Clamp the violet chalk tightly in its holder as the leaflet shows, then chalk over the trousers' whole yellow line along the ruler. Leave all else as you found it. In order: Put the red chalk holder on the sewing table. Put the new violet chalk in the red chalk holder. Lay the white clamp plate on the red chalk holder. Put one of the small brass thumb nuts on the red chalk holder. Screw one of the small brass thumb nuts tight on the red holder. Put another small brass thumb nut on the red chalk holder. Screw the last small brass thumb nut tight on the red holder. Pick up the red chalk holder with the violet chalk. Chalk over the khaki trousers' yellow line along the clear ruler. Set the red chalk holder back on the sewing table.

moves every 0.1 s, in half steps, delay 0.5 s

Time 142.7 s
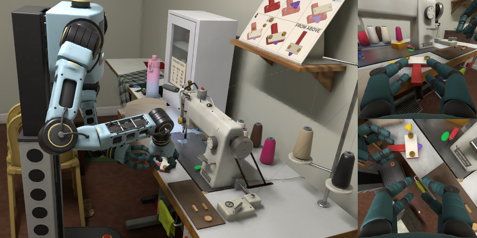C522 R499658525509591541597500477017t519484631i519517631m481516631r481484631e427608465 L484676563598508484484500401035t519526631i519475631m481474631r481525631e413622628

L460458501415438516500
L474460500405428515500
L488466497399424515500
L500472498397422515500
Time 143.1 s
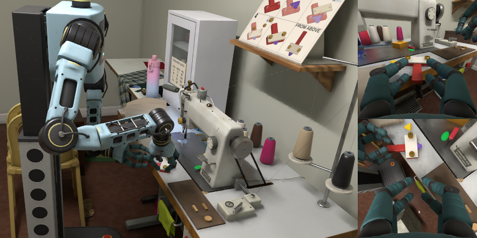C522 R499658525509591541597500477017t519484631i519517631m481516631r481484631e427608466 L481675564599508486486497401035t519526631i519475631m481474631r481525631e416622630

L508476497399420515500
L514480499401418515500
L518484497403418517500e500490448
L524490498405416517500e532500470
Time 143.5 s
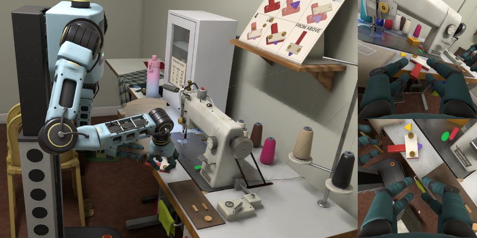C522 R499658525509591541597500477017t519484631i519517631m481516631r481484631e427608465 L473668565597520516524449418035t519525631i519475631m481474631r481525631e406621621

L530494498406416521500e561506488
L534498496408414525500e578510502
L538504497411414532500e586506508
L542512497415414538500e587504514
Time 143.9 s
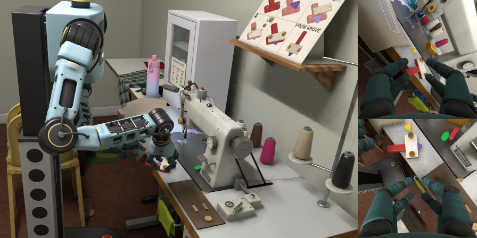C522 R499658525509591541597500477017t519484631i519517631m481516631r481484631e427608465 L474664565579546540556420481035t519525631i519475631m481474631r481525631e402619610

L544520497420416546500e583498514
L544528499428424549500e577496518
L538530499445440544500e563494515
L528526500461458533500e551494516
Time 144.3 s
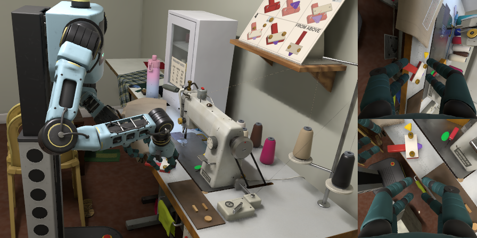C522 R499658525509591541597500477017t519484631i519517631m481516631r481484631e427608466 L478664564554574540558433546034t519525631i519475631m481474631r481525631e410620609

L516516501478476520500e533496512
L506508502
hold
hold
